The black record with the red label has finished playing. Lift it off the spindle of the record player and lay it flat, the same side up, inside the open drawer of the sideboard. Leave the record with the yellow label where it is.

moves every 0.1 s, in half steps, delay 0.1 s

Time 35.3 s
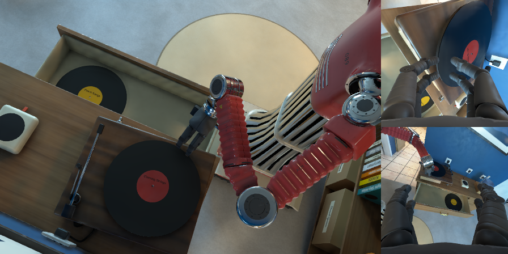C569 R563665442451542423415457530126t518426647i518574647m482574647r482426647e634707517 L523753325461579453449439439022t518519647i518481646m482481646r482519647e560707276

L498502504
hold
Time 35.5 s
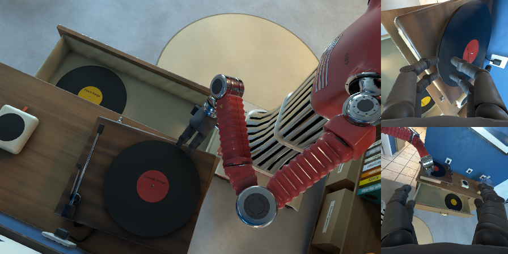C569 R563665442451542423415457530126t518426647i518574647m482574647r482426647e634707517 L523753325462580453449439439022t518519647i518481646m482481646r482519647e560706277

hold
hold
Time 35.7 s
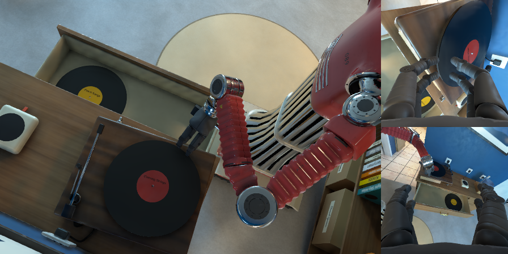C569 R563665442451542423415457530126t518426647i518574647m482574647r482426647e634707517 L523753325462580453449440439022t518519647i518481646m482481646r482519647e560706276

L497504506
L497504508
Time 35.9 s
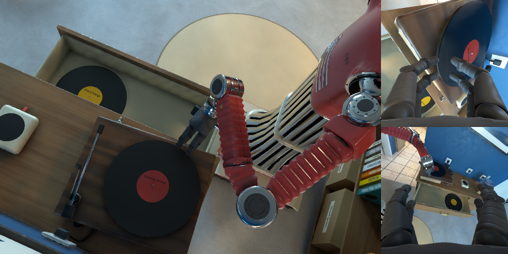C569 R563665442451542423415457530126t518426647i518574647m482574647r482426647e634707517 L523753325462580454449440439022t518519647i518481646m482481646r482519647e560706276

hold
L498504504
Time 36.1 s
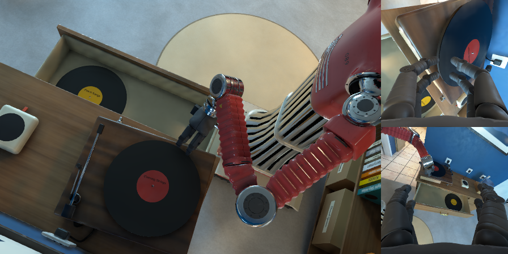C569 R563665442451542423415457530126t518426647i518574647m482574647r482426647e634707517 L523753326462580454449440439022t518519647i518481646m482481646r482519647e560706277

hold
hold
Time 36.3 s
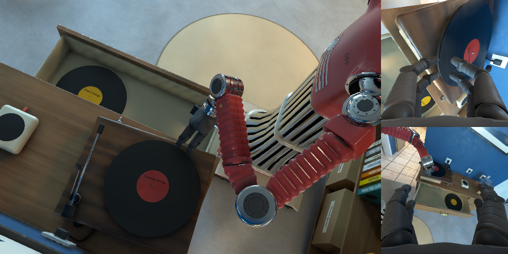C569 R563665442451542423415457530126t518426647i518574647m482574647r482426647e634707517 L522753326462580454449440439022t518519647i518481646m482481646r482519647e560707277

L492518495502500498500
L485532488505500494500
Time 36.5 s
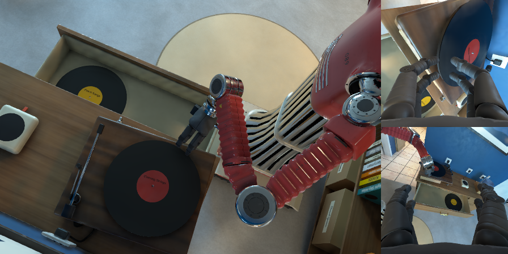C569 R563665442451542423415457530126t518426647i518574647m482574647r482426647e634707517 L522754326462580454449440439022t518519647i518481646m482481646r482519647e560707277

L485536486505500494500
L487532491504500496500
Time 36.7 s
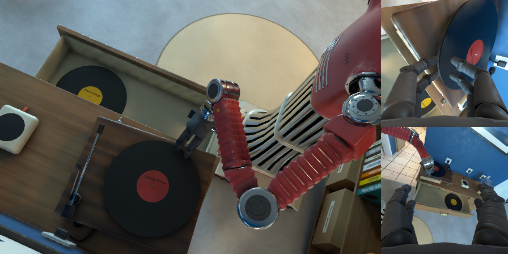C569 R563665442451542423415457530126t518426647i518574647m482574647r482426647e634707517 L521758324464582455448442438022t518519647i518481646m482481646r482519647e561707275

L491522493
L492512495
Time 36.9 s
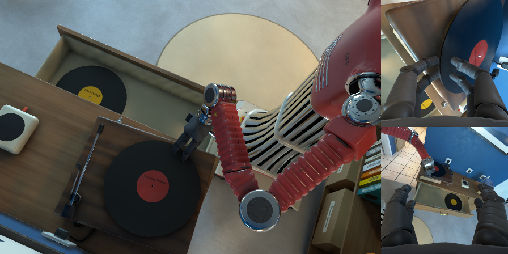C569 R563665442451542423415457530126t518426647i518574647m482574647r482426647e634707517 L520761323464583456447444437022t518519647i518481646m482481646r482519647e562707274

L494506499
L496504500
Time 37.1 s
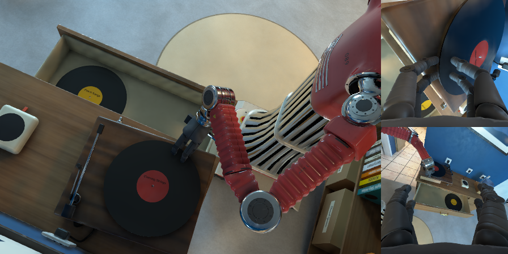C569 R563665442451542423415457530126t518426647i518574647m482574647r482426647e634707517 L519761322464583456447444437022t518519647i518481647m482481646r482519647e563707274

L498498502498500502500
L498494502496500504500
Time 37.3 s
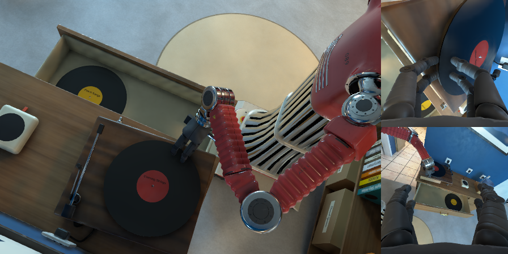C569 R563665442451542423415457530126t518426647i518574647m482574647r482426647e634707517 L519761322464583456447444437023t518519647i518481647m482481647r482519647e563706273

L498490504493500505500
L498488504493500505500
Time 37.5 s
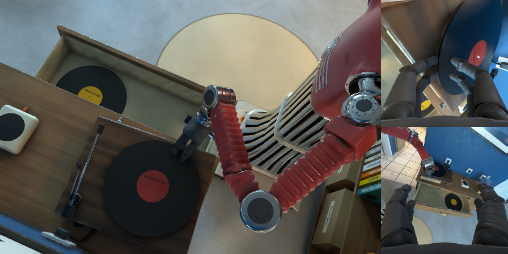C569 R563665442451542423415457530126t518426647i518574647m482574647r482426647e634707517 L519760322463581455448442438024t518519647i518480647m482480647r482519647e563706274

L498488504493500505500
L498490502493500505500
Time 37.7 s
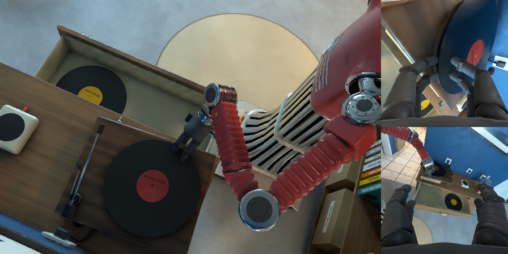C569 R563665442451542423415457530126t518426647i518574647m482574647r482426647e634707517 L519758322461579453449439439024t518519647i518480647m482479647r482519647e562707274

L496490500m500503500
L494492497496500504500i500502500m500504499
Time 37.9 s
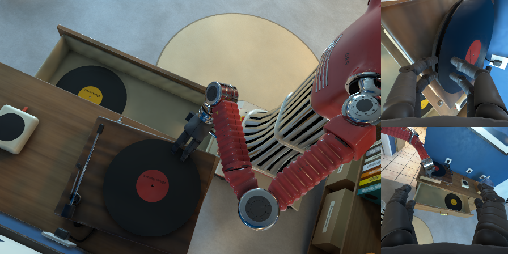C569 R563665442451542423415457530126t518426647i518574647m482574647r482426647e634707517 L519757322460578451450437441024t518519647i518480647m482479647r482519647e562707275

L492498495
L491502493498500502500i500502499
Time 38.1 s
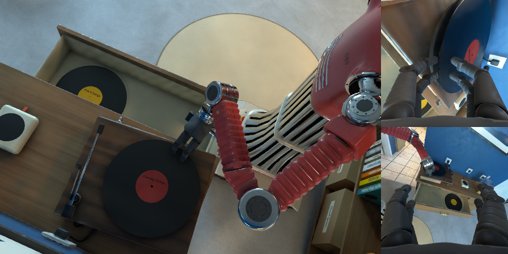C569 R563665442451542423415457530126t518426647i518574647m482574647r482426647e634707517 L518756321459577451451436441023t518519647i518480647m482481647r482519647e562706275

L489506491498500502500
L491510493498500502500i500500499
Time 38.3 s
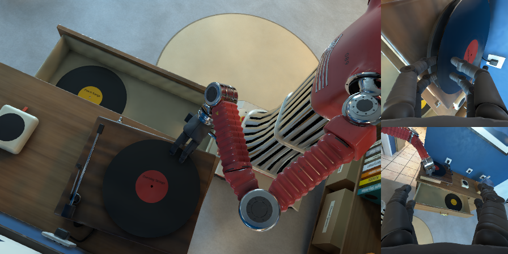C569 R563665442451542423415457530126t518426647i518574647m482574647r482426647e634707517 L517756320458576450451435442022t518520647i518481647m482481647r482519647e562706274

L489510493498500502500m500501500
L489506491i500499501m500499500
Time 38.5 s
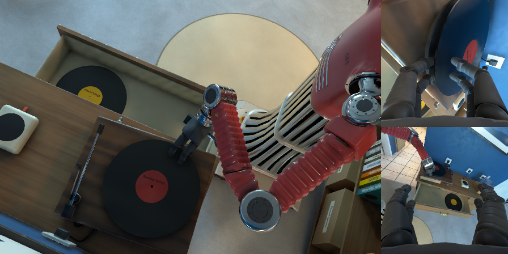C569 R563665442451542423415457530126t518426647i518574647m482574647r482426647e634707517 L516757319458575450452434442022t518519647i518482646m482482646r482519647e562706274

L489504491498500502500m500499500
L491502493
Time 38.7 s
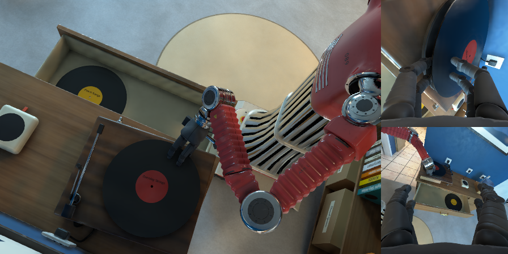C569 R563665442451542423415457530126t518426647i518574647m482574647r482426647e634707517 L515757317457575449452434442023t518520647i518481646m482482647r482519647e563706273

L492502497498500502500
L494502499
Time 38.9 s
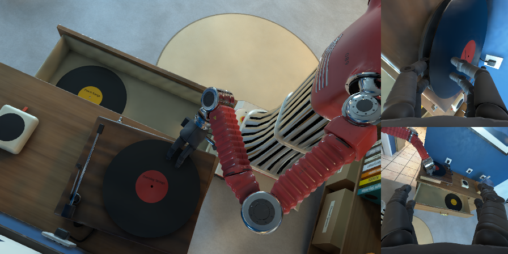C569 R563665442451542423415457530126t518426647i518574647m482574647r482426647e634707517 L514757316457574449452433443023t518520647i518481647m482481647r482519647e563706273

L496504502498500500500
hold
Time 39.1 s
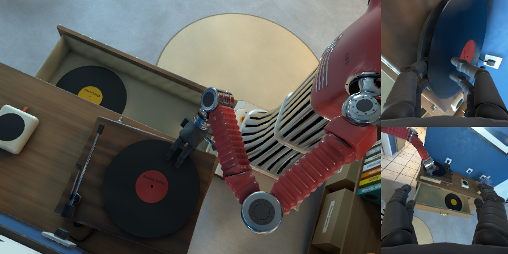C569 R563665442451542423415457530126t518426647i518574647m482574647r482426647e634707517 L514757316457574448453433443023t518520647i518481647m482481647r482519647e563706273

hold
L500502502t500496500i500504500m500503500r500496500
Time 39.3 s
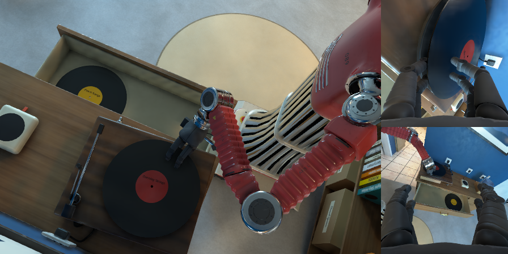C569 R563665442451542423415457530126t518426647i518574647m482574647r482426647e634707517 L514757316457574448453432444023t518520647i518481647m482481646r482519647e563706273

L500498504498500502500t500494500i500506500m500505500r500495500
L501496506t500494500i500501500r500495500
